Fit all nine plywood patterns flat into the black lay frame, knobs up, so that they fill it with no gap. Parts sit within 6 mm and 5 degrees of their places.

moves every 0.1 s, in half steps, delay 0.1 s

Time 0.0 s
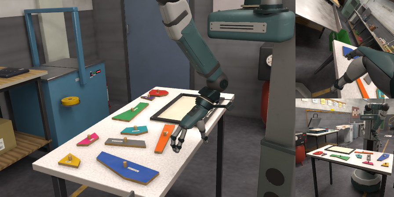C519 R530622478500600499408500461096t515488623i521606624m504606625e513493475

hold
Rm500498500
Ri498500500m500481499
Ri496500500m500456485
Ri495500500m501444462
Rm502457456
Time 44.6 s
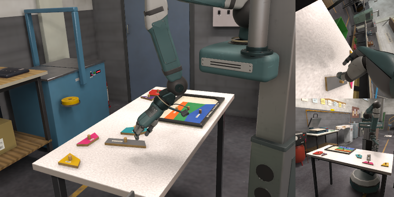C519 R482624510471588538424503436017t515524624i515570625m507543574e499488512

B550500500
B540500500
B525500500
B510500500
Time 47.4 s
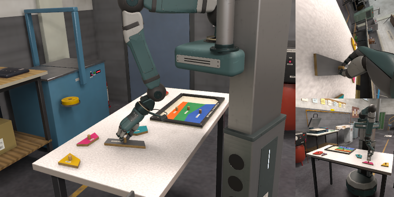C519 R468635525471588538424503436002t515535625i515561626m506544574e484500524

Rt500504499i500497499
Rt501508497i501493497m500500498
Rt502511496i502490496m500500497
Rt501510496
Rt501511497i502489497m500500497
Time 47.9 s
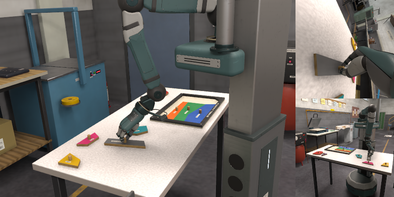C519 R468635525471588538424503436000t515537625i516560625m506544572e484500524

Rm500500497
Rt501511497m500500497
R500500500498502500500
R500498500496504499500m500500497
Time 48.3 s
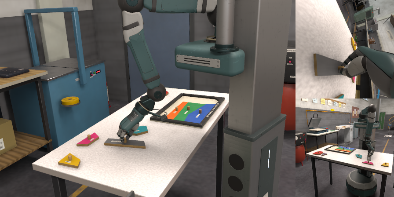C519 R468635525471588538423502436000t515537625i516560626m506544569e484500524

R500496500494508499500
R500496500487516495500
R500498498479524492500m500500497
R498498498474532486500
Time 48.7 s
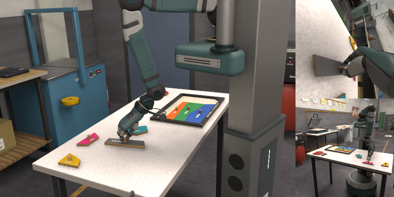C519 R468635524478592532417499445000t515537625i516560626m506544566e484499524

R498496498472536486500
R498496498470538488500m500501498
R500498498470540488500
R500498498470542489500
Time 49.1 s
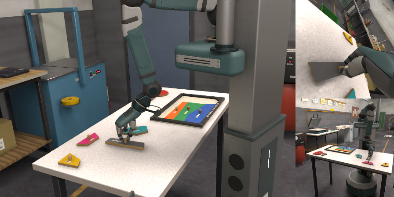C519 R469635523494599515405499470001t514537625i516560626m506545563e484495526

R502498498469542493500
R502498498470542496500
R504500499470542498500t504511496
R505500497469542502500
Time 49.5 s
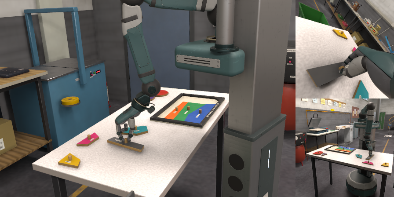C519 R469634522500600494400500501001t514537625i516560626m506545563e484495528

R507500497471540504500
R506500499472534504500
R506502499476528505500
R502502498483520503500
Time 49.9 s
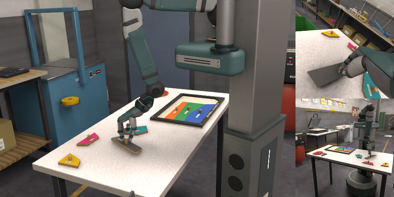C519 R470634521493596475404499527001t515537624i516560626m506545563e484498529

R502500498489512502500
R502500500
hold
hold
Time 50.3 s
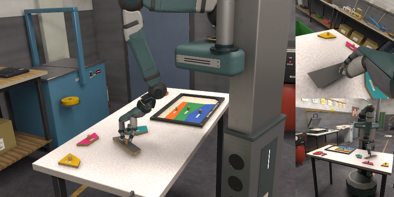C519 R470634520490595471405500532001t515537624i516560626m506545563e483500529

hold
R500490500
R498476498
R500456498
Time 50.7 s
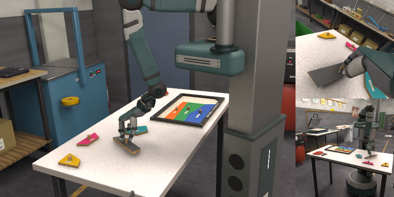C519 R470632520490595471405500532001t515537624i516560626m506545563e484497529

R500438502
R503418513507496497500
R510410529514492493500
R517424553524482483500
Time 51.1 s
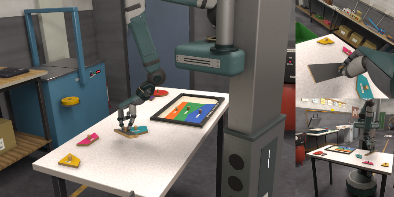C519 R471616523493597475404501529001t516537624i516560626m506545563e490479531

R524446570532472472500
R524466572535462469500
R522478568533456468500
R522486562527454467500
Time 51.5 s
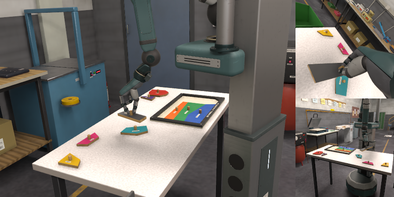C519 R477608538516599501401516506001t516537624i516560626m506545563e499463540

R521488557524452466500
R521490556519450467500
R521492554515448468500
R522494550511446468500
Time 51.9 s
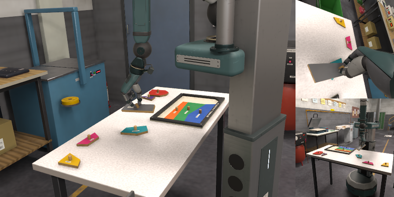C519 R482606551534591524411540476001t517537624i516560626m506545563e504459546

R524494550507446469500
R526496550502446470500
R526498550498444469500
R527502549494444470500
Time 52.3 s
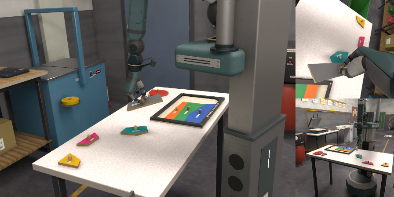C519 R488605562540581542439558446001t517537624i516560626m506545563e504460552

R528504549489444473500
R532504550485446474500
R532504552481446475500
R534508554474448476500
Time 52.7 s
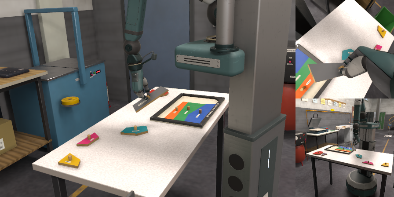C519 R494605573536579550478560423001t517537624i516560626m506545563e504464560

R534508554470450477500
R537508557465452482500
R540510562460454485500
R547514569455460490500
